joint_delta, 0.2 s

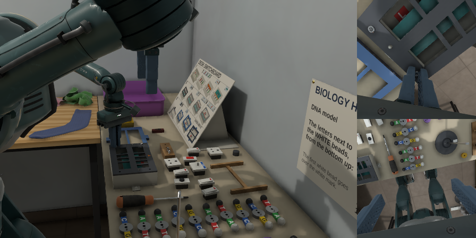R joints 120 25 -87 106 -59 97 -96, 349 -51 389, 0 0 -100, 0 -100 0, 110. L joints 24 85 -50 125 -108 72 -14, 307 363 64, 0 -1 -100, -82 -57 1, 7. Torso joints 408. Base. Camera 244 -726 562, 24 91 -35, 97 -24 4

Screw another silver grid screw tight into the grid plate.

L502502498499503496223493 B500500500
